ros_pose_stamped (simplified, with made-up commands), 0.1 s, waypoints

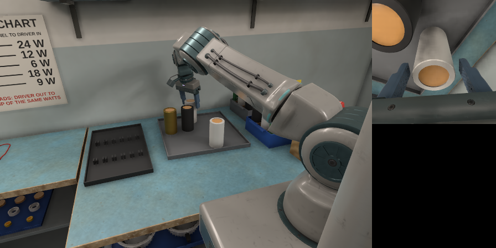R 768 48 99, 10 -18 -98, 86 52 -1, 73. Base. Camera -161 333 486, 86 -24 -45, -28 -96 -3
pose: {position: {x: 0.7682, y: 0.0484, z: 0.0988}, orientation: {x: 0.489, y: 0.866, z: -0.053, w: 0.087}}
gripper: {position: 0.0730}
base: {forward: 0.0000, left: 0.0000, turn_left: 0.000}

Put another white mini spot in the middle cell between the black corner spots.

pose: {position: {x: 0.7680, y: 0.0485, z: 0.0986}, orientation: {x: 0.489, y: 0.866, z: -0.053, w: 0.087}}
gripper: {position: 0.0342}
base: {forward: 0.0001, left: 0.0000, turn_left: -0.001}
